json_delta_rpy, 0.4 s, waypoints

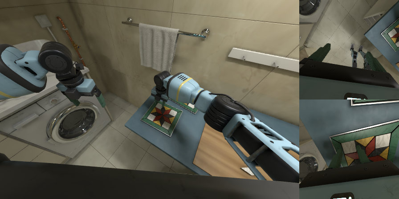R 605 -35 822, 0 0 -100, -47 -88 0, 45. L 432 286 1010, 0 0 -100, 0 -100 0, 110. Base. Camera 171 5 1353, 66 4 -75, 7 -100 0

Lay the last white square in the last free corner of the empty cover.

{"right": {"position": {"x": -25.1, "y": 16.2, "z": 28.8}, "rotation": {"roll": -0.5, "pitch": 0.0, "yaw": -4.2}, "grip": 0.82}, "left": {"position": {"x": 0.0, "y": 0.0, "z": 0.1}}, "base": {"forward": -0.1, "left": -0.1, "turn_left": 0.0}}
